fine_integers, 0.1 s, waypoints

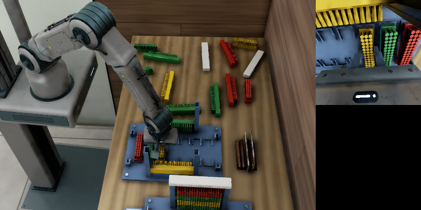R 493 -144 831, -2 20 -98, -100 -6 0, 24. Base. Camera 636 -889 1928, -13 65 -75, 99 15 -4
49328,-14404,83066,-21879,20528,2214,2439,0,0,0

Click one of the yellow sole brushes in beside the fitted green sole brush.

49331,-14399,82868,-21849,20492,2238,3039,4,0,-2
